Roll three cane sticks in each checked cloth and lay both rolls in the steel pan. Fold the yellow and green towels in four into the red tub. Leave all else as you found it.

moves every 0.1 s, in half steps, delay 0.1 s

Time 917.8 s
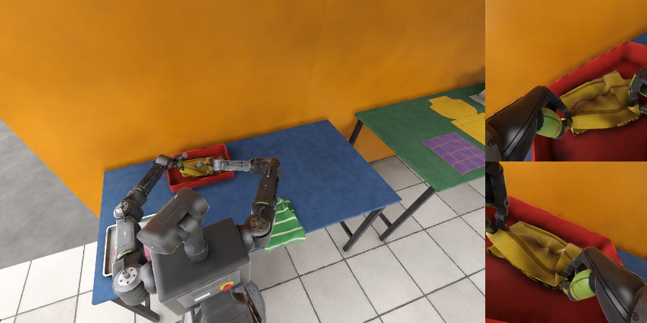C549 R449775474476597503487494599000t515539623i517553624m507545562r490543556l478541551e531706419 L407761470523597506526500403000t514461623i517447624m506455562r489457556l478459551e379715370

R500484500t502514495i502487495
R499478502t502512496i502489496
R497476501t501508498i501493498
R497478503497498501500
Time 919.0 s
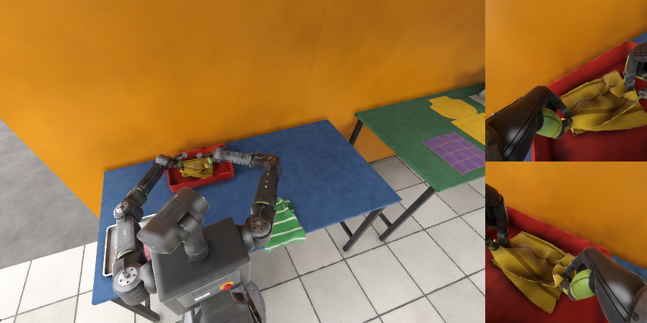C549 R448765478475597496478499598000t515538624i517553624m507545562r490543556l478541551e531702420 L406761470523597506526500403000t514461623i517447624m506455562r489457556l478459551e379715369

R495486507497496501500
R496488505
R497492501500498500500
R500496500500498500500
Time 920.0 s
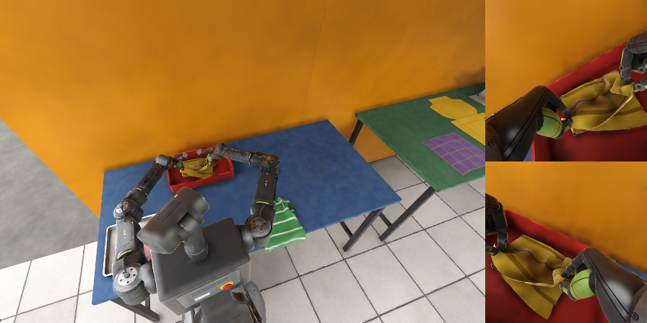C549 R447763481475597493475500597000t515538624i517553624m507545562r490543556l478541551e529701420 L406761470523597506526500403000t514461623i517447624m506455562r489457556l478459551e379715369

R502482511500498504500 L501526492
R502484511500498506500 L501522492
R504484512 L500518494
R503486510499498504500 L500514494
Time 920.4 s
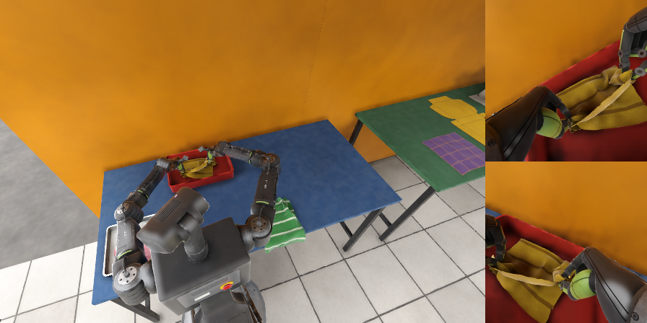C549 R448760483472596492473500596000t515538624i517553624m507545562r490543556l478541551e530700420 L407766469523597506526500403000t514461623i517447624m506455562r489457556l478459551e379718369

R500490504 L500508496
hold
hold
hold
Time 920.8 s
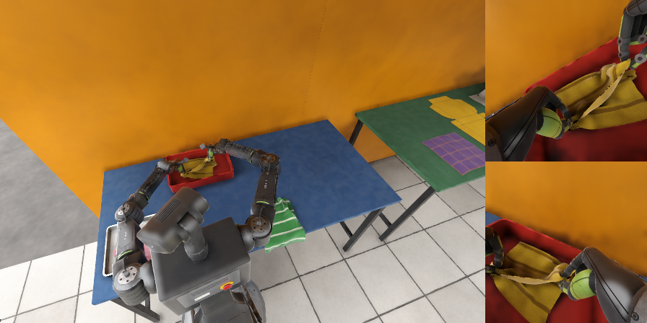C549 R448758485470595491473500596000t515538624i517553624m507545562r490543556l478541551e529700420 L407769469523597506526500403000t514461623i517447624m506455562r489457556l478459551e379719368

R501492503499498502500 L500500496t504480491i503519491m500500501
R503488510500498504500 L500504494t503491496i501507496m500500502r501502502l501500501
R504486512500498504500 Lt502506500i499492500m500500506r501502506l501502505
R502486511500500504500 L500500496t501513501i498486501m500501507r500502508l501503506
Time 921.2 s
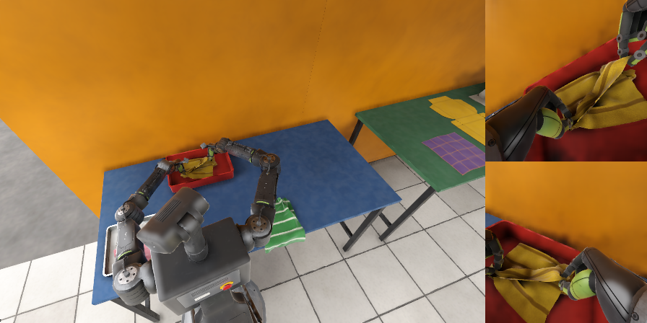C549 R449757487469595491472500596000t515538624i517553624m507545562r490543556l478541551e530701420 L407769468523597506526500404000t514461623i517447624m506455564r490458557l478459551e379720368

R502486511500500504500 Lt501515502i498485502m500501505r500501507l501502507
R501488513500498504500 L500500496t499510501i498490501m500500503
R501488513502498505500 Li499497501m500500502r500500502
R502488511502500505500 Lm500500502r500500501
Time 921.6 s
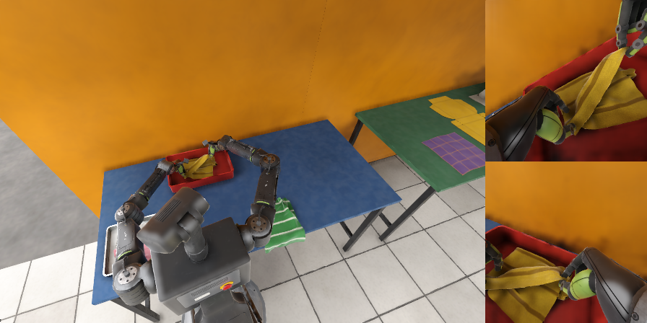C549 R449755490466594490471499596000t515538624i517553624m507545562r490543556l478541551e529701420 L407770468523597506526500404015t515474624i515432625m507456570r490460565l479461558e379720368

R505490510500500504500 Lt500499500i500501500m500500502
R503492510500498504500 Lm500500502
R501492509500498504500 L500498496
R502492507500500504500 Lm500500502
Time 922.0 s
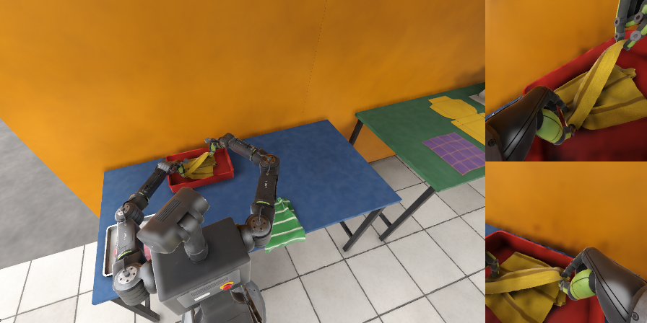C549 R450753493463592491470498595000t515538624i517553624m507545562r490543556l478541551e529702420 L407770468523597506526500403015t515474624i515432625m507456572r490460566l479461559e379720368

R501494503500500504500 L500494494501502498500
R501494503 L501490492503506499500
L502484490503508499500
R500496500 L502478488503508497500
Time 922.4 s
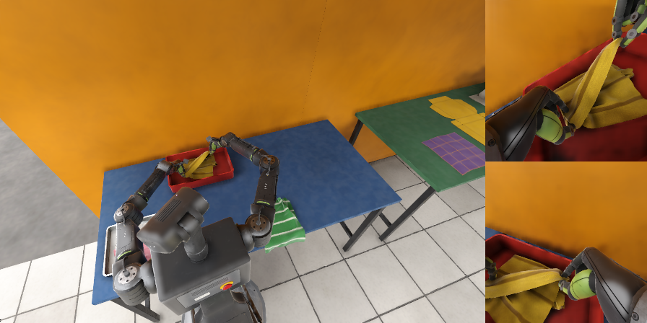C549 R450752495460591491470497595000t515538624i517553624m507545562r490543556l478541551e529703420 L407769467524597506524500403014t515473624i515432625m507456574r490460566l479461559e377720367

R500496500 L502472488503508497500
R500496500499500502500 L505468487503508497500
R500496500 L506462485503508497500
L507460483501508498500
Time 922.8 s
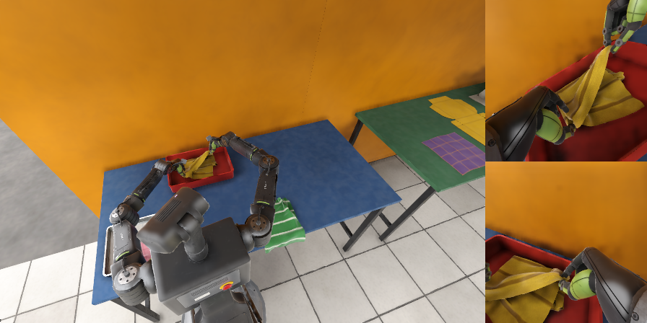C549 R450752496460591490470497595000t515538624i517553624m507545562r490543556l478541551e528703420 L408764466526596507518502402014t515473624i515432625m507456574r490460566l479461559e374719366

R501496498 L505458483501508498500
R501496498 L504460484503508497500
L504474489
L500490494
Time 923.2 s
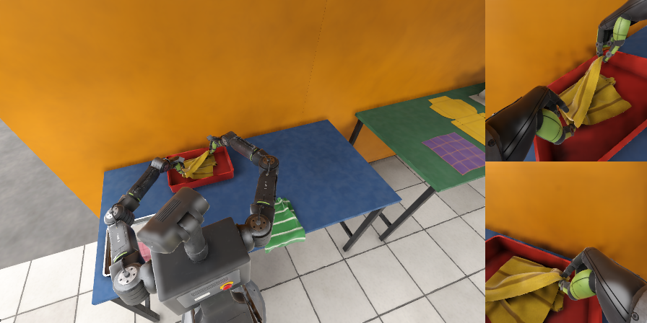C549 R450752496459591490470497595000t515538624i517553624m507545562r490543556l478541551e528704420 L410755463528596507512504401014t515473624i515432625m507456574r490460566l479461559e370717364

hold
hold
hold
hold
R497496497
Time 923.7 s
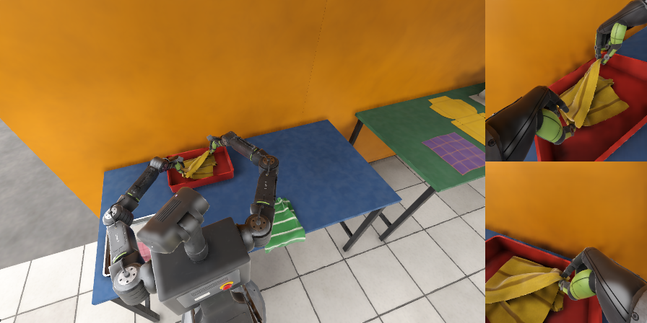C549 R450752496459591490470497595000t515538624i517553624m507545562r490543556l478541551e528704420 L410754462529596507512504401014t515473624i515432625m507456574r490460566l479461559e370717364

R491496495 B500498499
R483496493 B499495498
R480498492500498500500 B499492497
R474498490 B499490496
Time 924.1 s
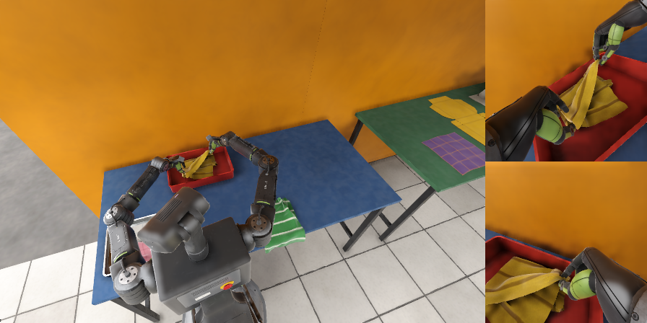C549 R450752496460591490470497595000t515538624i517553624m507545562r490543556l478541551e528704421 L412755463529596507511504401014t515473624i515432625m507456574r490460566l479461559e372717365

R468498490 B498489495
R461498489500498500500e468496505 B498488495
R458496488e464496505 B498486495
R456496487502498501500e466498504 B498485494
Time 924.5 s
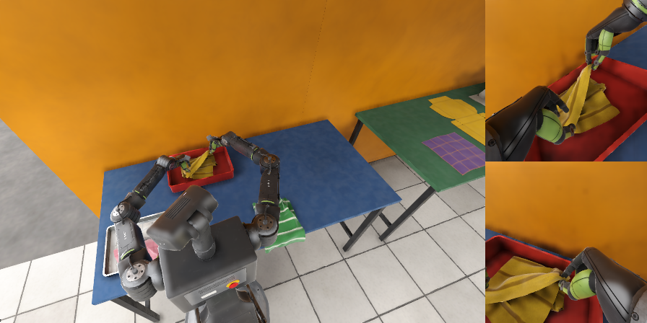C549 R450752496459591490470497595000t515538624i517553624m507545562r490543556l478541551e530703422 L420754465529596507510504401014t515473624i515432625m507456574r490460566l479461559e378717368

R456496487 B498485494
R456498487500498500500 B498485494
R456496487500496500500 B498485494
R458498486 B498486494
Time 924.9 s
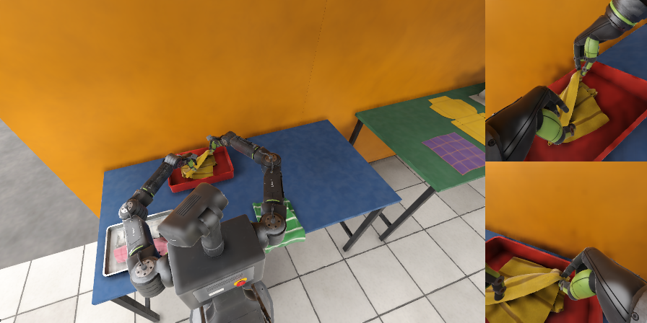C549 R450752496459591490470497595000t515538624i517553624m507545562r490543556l478541551e531703424 L429755468529596506508504400014t515473624i515432625m507456574r490460566l479461559e385717371

R462498487500498500500 B498488495
R466498489500498500500 B498489496
R472496489 B499491496
R480496492 B499493497
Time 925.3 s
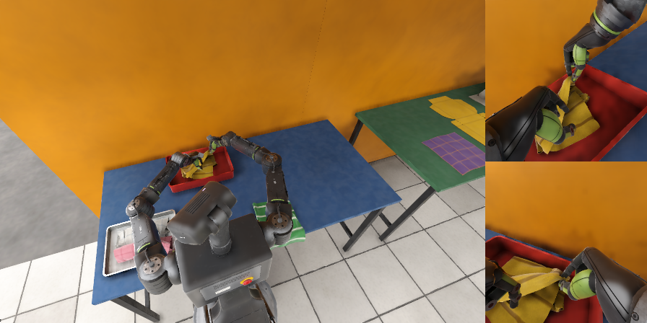C549 R450752496459591490470497595000t515538624i517553624m507545562r490543556l478541551e532703424 L436754470529596506507504400014t515473624i515432625m507456574r490460566l479461559e391716374

R487498495 B499495498
R491498495
hold
hold
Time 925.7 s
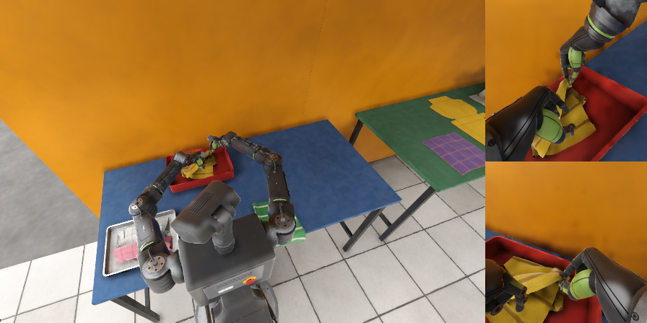C549 R450752496459591490470497595000t515538624i517553624m507545562r490543556l478541551e532703424 L438754470529596505506504400014t515473624i515432625m507456574r490460566l479461559e392716374

hold
hold
hold
L505502498500504500500i500502500
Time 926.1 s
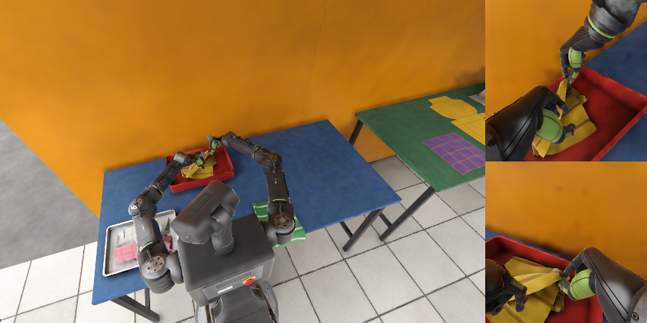C549 R450752496459591490470497595000t515538624i517553624m507545562r490543556l478541551e532703424 L438755470529596505506504400014t515473624i515432625m507456574r490460566l479461559e392716374

L509506499500510500500t501493499i501507499m500500499r500500499l500500499
L513512499500514500500t500497499i500504499m499500500r500499500l500500501
L517518500498518499500t501490498i501510498m500500498r500499498l500499498
L519520501497520501500t499503501i499497501m500500501r500500501l500500501
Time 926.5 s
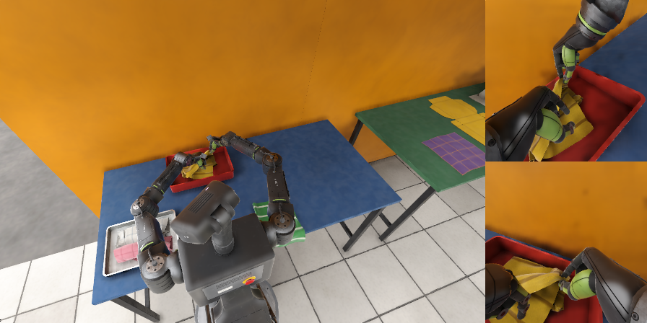C549 R450752496459591490470497595000t515538624i517553624m507545562r490543556l478541551e532703424 L441758470529596502496503400007t515469623i516438624m506456573r490459565l479461559e395718375

L517520500497520501500t500504501
L515522499500516500500
L513524499500510500500
L511524500i500499500
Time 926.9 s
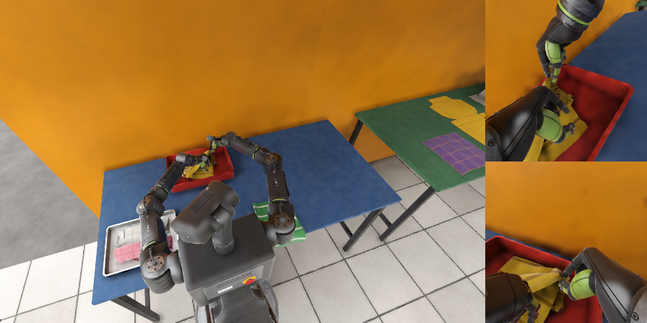C549 R450752496459591490470497595000t515538624i517553624m507545562r490543556l478541551e532703424 L444763471529596497485502401012t515472624i515435626m507456574r490460566l479461560e399720377

L511522500500502500500
L509522499
L507518498
L503512497
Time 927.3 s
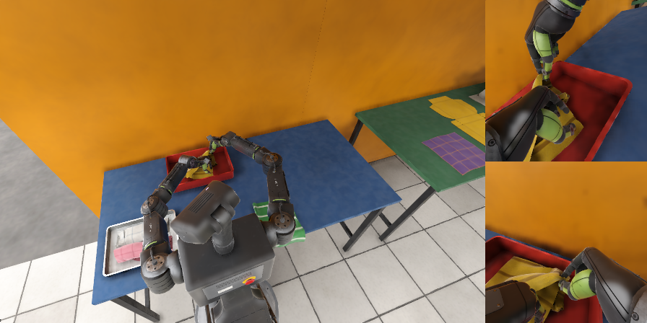C549 R450752496459591490470497595000t515538624i517553624m507545562r490543556l478541551e532703424 L446768471529596496483501401012t515472624i515434626m507456574r490460566l479461560e402722377

L501508498
hold
hold
hold
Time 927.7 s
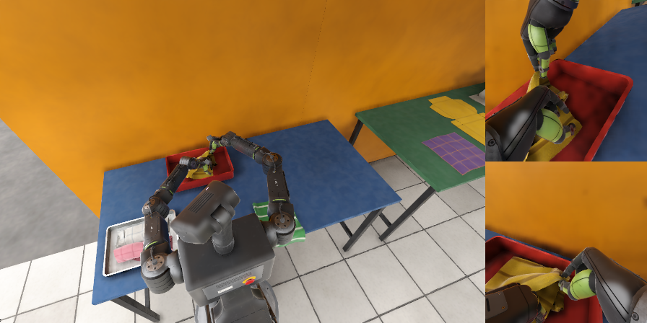C549 R450752496459591490470497595000t515538624i517553624m507545562r490543556l478541551e532703424 L446770471529596496483501401012t515472624i515434626m507456574r490460566l479461560e403723377

L496502494503500499500
L490506492
L490510494504498500500
L494510493
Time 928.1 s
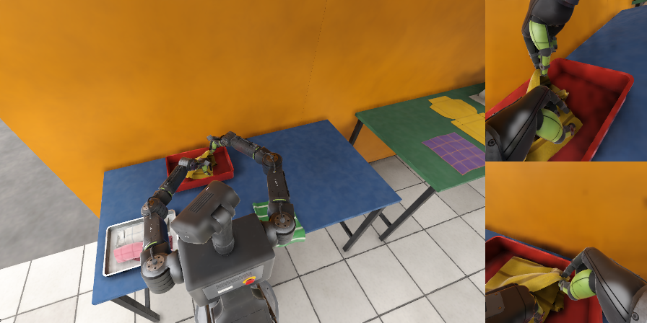C549 R450752496459591490470497595000t515538624i517553624m507545562r490543556l478541551e532703424 L445771471529596498483503401012t515472624i515434626m507456574r490460566l479461560e402724377

L498512495503500499500
L500512496
hold
hold
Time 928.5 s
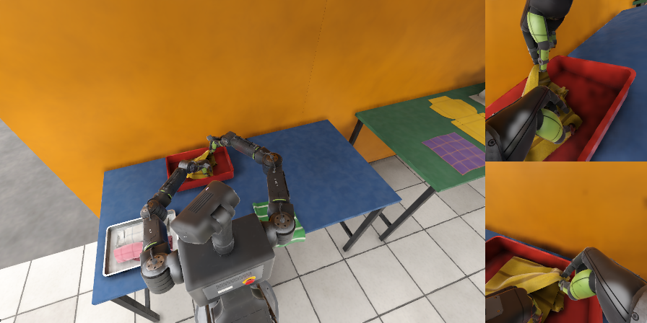C549 R450752496459591490470497595000t515538624i517553624m507545562r490543556l478541551e532703424 L445774471530595500484505401012t515472624i515434626m507456574r490460566l479461560e401727375

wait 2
L500502496
L500504496t500500501
L499506497
Lt499500501
hold
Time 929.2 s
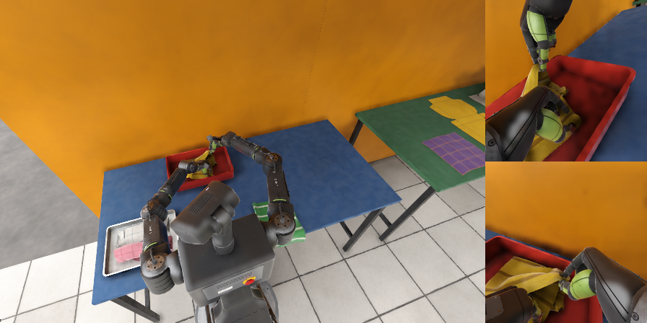C549 R450752496459591490470497595000t515538624i517553624m507545562r490543556l478541551e532703424 L445774471530595500484505401012t516472625i515434626m507456574r490460566l479461560e401727375

hold
hold
Lt498501500
L501506496
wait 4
Lt500494500i501506500
hold
hold
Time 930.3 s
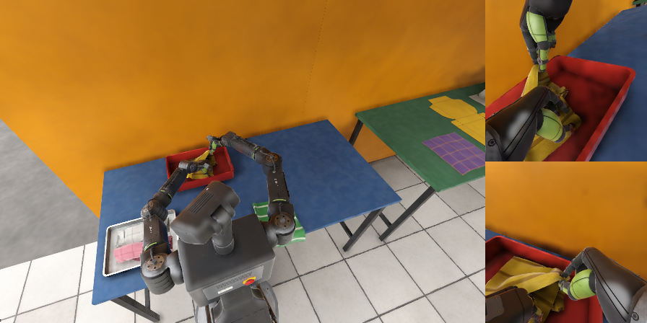C549 R450752496459591490470497595000t515538624i517553624m507545562r490543556l478541551e532703424 L445774471530595500484505401011t515472625i515435626m507456574r490460566l479461560e401727375

L499504497t499495500i500506500
L499504497t499495500i500506500
Lt499495500i500506500
L500506496t499495500i501507500
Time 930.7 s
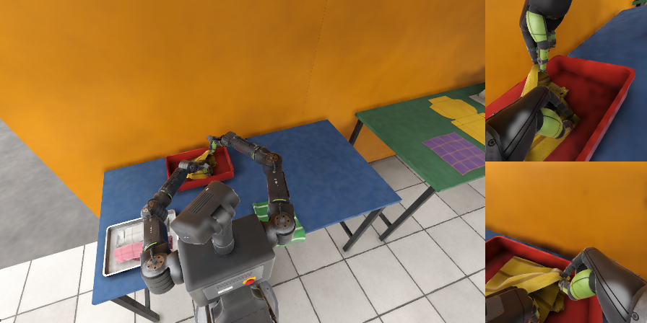C549 R450752496459591490470497595000t515538624i517553624m507545562r490543556l478541551e532703424 L445774471530595499484505401000t516464625i516443626m507456574r490460566l479461560e401727375

Lt499495500i501506499
Lt499494500i501507498
L499506497t499494500i501507498
Lt500488496i502512496m500501499r500500499l500500499
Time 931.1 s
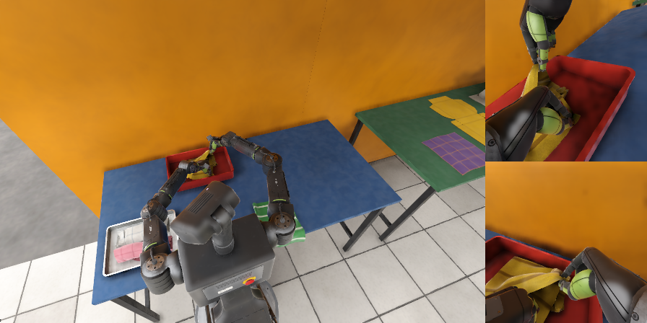C549 R450752496459591490470497595000t515538624i517553624m507545562r490543556l478541551e532703424 L445774471530595500484505401000t516461625i516447626m507456574r490460566l479461560e401727375

R499498497 Lt501478491i504521491m500500497r500500497l501500497
Lt502470486i505528486
Lt502471486m500500497r500500497
Lm500500497r500500497l501500497
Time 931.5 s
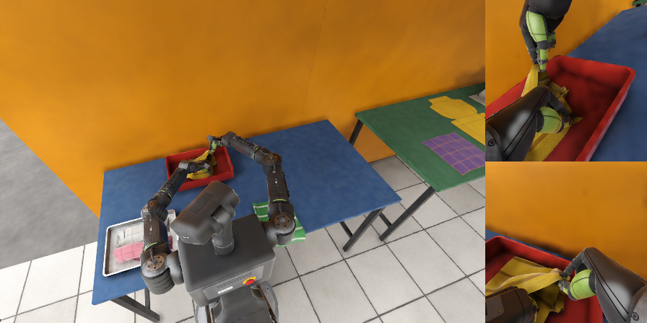C549 R450752496459591490470497595000t515538624i517553624m507545562r490543556l478541551e532703424 L445774471530595500484505401000t516458625i517450625m507456572r490460564l479461557e401727375

Lm500500497r500500497
Lm500500497r500500497
Lt502474488m500500497r500500497l500500498
Lm500500497l500500498
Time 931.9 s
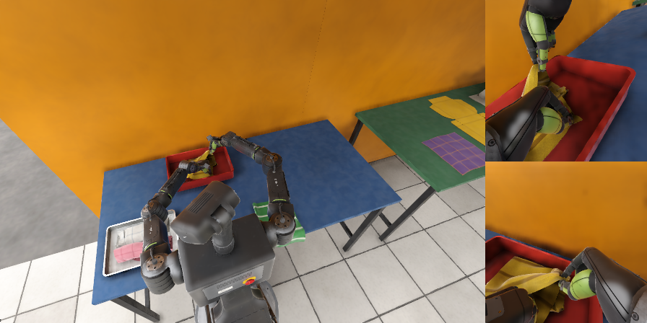C549 R450752496459591490470497595000t515538624i517553624m507545562r490543556l478541551e532703424 L445774471530595500484505401000t516458625i517450625m507456568r491460560l480461555e401727375

Lm500500497r500499497
Lm500500497l500499499
Ll500499499
Lm500499498r499499499
Lr499499499l500499499
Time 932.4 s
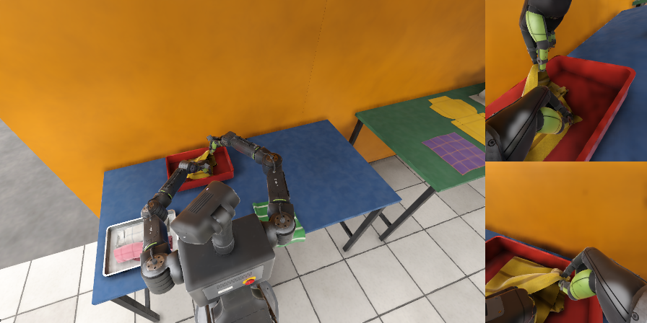C549 R450752496459591490470497595000t515538624i517553624m507545562r490543556l478541551e532703424 L445774471530595500484505401000t516458625i517450625m507455563r490459557l479460552e401727375

L498508495
Lr500499499l500499499
L499506497r500498499l500499499
hold
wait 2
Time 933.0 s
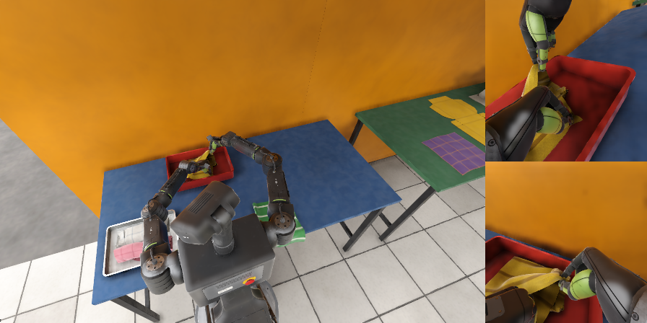C549 R450752496459591490470497595000t515538624i517553624m507545562r490543556l478541551e532703424 L445774471530595500484505401000t516458625i517450625m507455563r490457556l478458551e401727375

L499498497
L498496495
L496488494
L496480494
L495474496
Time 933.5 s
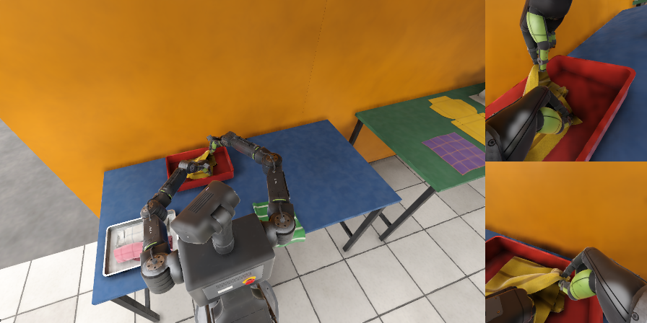C549 R450752496459591490470497595000t515538624i517553624m507545562r490543556l478541551e532703424 L445774470530596499484504401000t515458625i517450625m507455563r490457556l478458551e400727375

L493474495
L493474495
L493476497t502485494i502514494
L490478498m500500501r500501501l500500501
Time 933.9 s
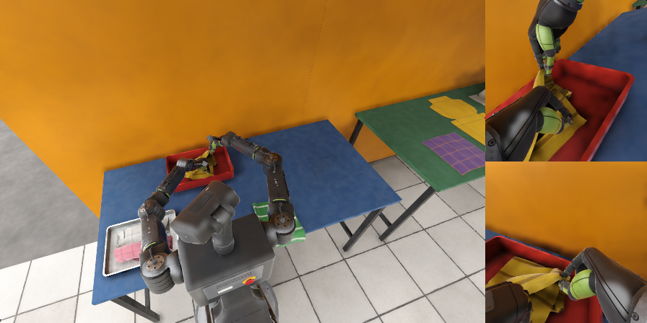C549 R450752496459591490470497595000t515538624i517553624m507545562r490543556l478541551e532703424 L443769470530596500484505401000t515458625i517450625m507455563r490457556l478458551e398725375

L488478498t502482493i503517493m500501502r500501502l501501502
L486478497t503475489i504524488l501500502
L486480497t501483493i503516493m500499498r500499498l500499499
L486480497t500495497i501504498m500500497l500499498
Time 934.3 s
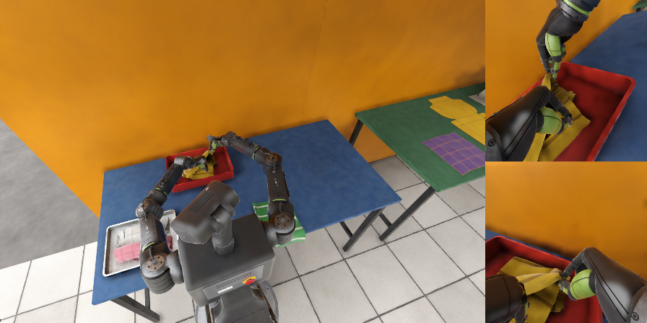C549 R450752496459591490470497595000t515538624i517553624m507545562r490543556l478541551e532703424 L441764470530595500484505401000t515458625i517450625m507456565r490458558l479459552e397723375

L486480497t501497498i501502499m500500499r500500499l500500499
L484480498m500501503r500501502l501501502
L484482498i501503499m500500504r500501504l501501503
L484486498m500500504r500501503l501501503
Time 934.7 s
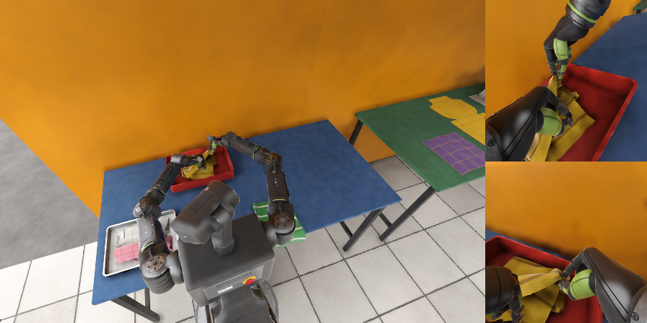C549 R450752496459591490470497595000t515538624i517553624m507545562r490543556l478541551e532703424 L438760470530595500484505401000t515460624i517448625m507456563r490458556l478459551e395721374

L486488499r500501502
L490490498
L493492497m500500501r500500501l500500501
hold
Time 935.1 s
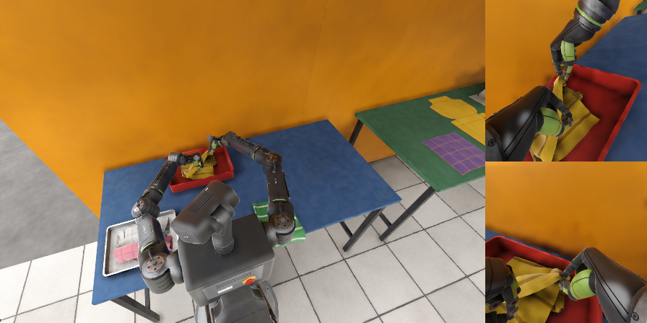C549 R450752496459591490470497595000t515538624i517553624m507545562r490543556l478541551e532703424 L435758470530595500484505401000t515459624i517448625m507456567r490459560l479460554e394720374

Lt500497498
hold
L501498498
Lt500497499i501502499
L503500499t500503500i500496501m500501502r500501501l500501501
L506502500t499515501i498483502m500501505r500500502l501501503
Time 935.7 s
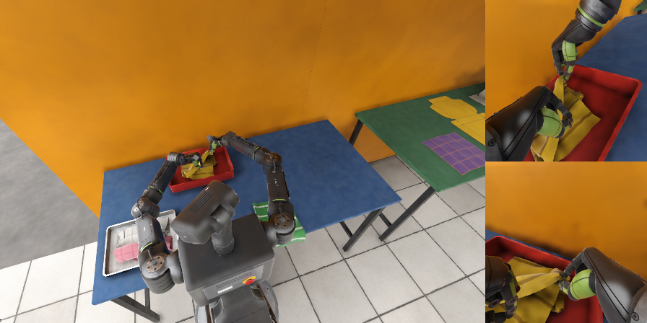C549 R450752496459591490470497595000t515538624i517553624m507545562r490543556l478541551e532703424 L434758470530595500484505401000t515460623i518448625m507456568r490458560l479460555e394720374

L513504501499498502500t500523501i498475501m500500506l501502503
L516506502t500521501i498479500r500500502l501501503
L516508504501498503500t500512500i499488499r500500502l500500502
L514510503501498503500
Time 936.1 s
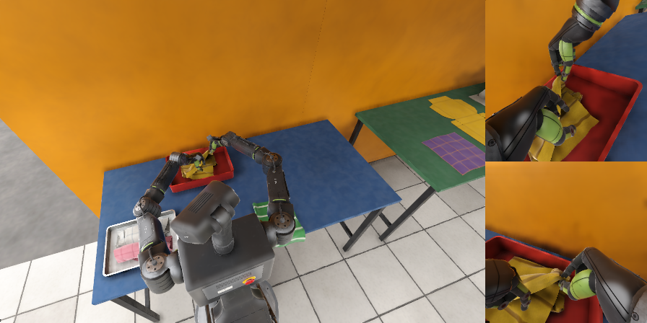C549 R450752496459591490470497595000t515538624i517553624m507545562r490543556l478541551e532703424 L437759471529596499485504401023t515479624i516427627m507456573r490459562l479461558e396720375

L513510501501498503500i499500499r500500502
L513510501t501500500l500500501
L513510501501498503500
L513512501t500499500r500501501
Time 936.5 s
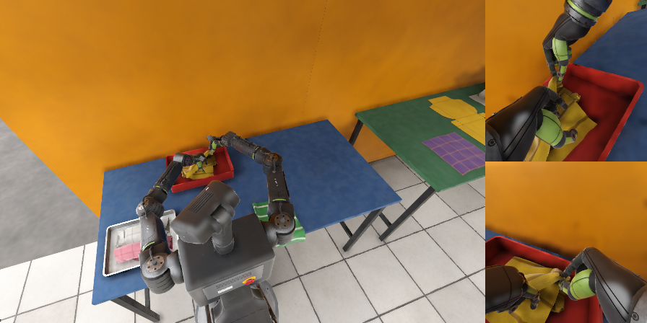C549 R450752496459591490470497595000t515538624i517553624m507545562r490543556l478541551e532703424 L440762473527596500486504401029t515483624i515424625m507456574r490459565l479461559e399721376

L511512500t500498500i500501500
L509514499
L509514499
L509514499
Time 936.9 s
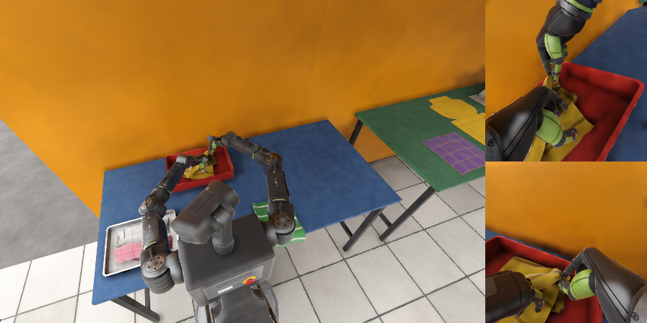C549 R450752496459591490470497595000t515538624i517553624m507545562r490543556l478541551e532703424 L442765473526596501486504401027t515482624i515424625m507456574r490460566l479461560e401722377

L507514498
L505516498
L503516497
L501516496
